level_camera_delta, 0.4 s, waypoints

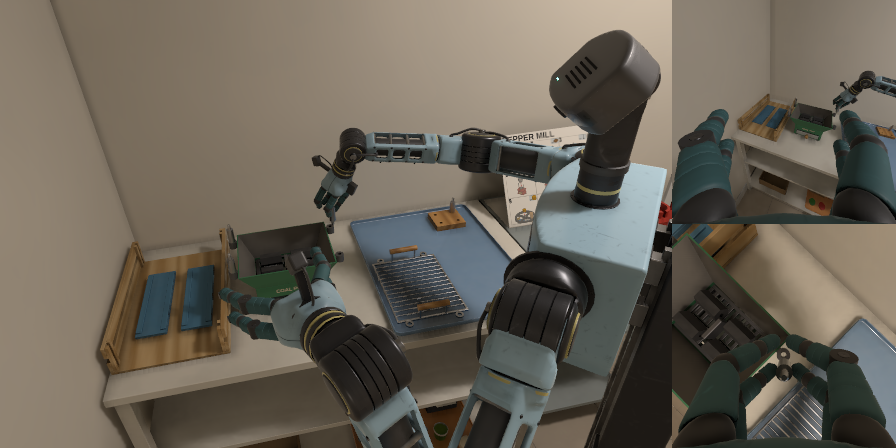R -64 672 1131, -35 91 24, 56 0 83, 5, tips 19 -11 130, 19 10 129, -19 15 131, -19 -15 131. L -102 407 487, -49 21 85, 86 -7 51, 112, tips 19 66 131, 19 -66 131, -19 -66 131, -19 66 131. Base. Camera 897, -3 54 84, 100 6 0

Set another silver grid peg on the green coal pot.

R493507504500501500499t500498501i500500500m500494498r500506498 L500500500500500500500 B500500500
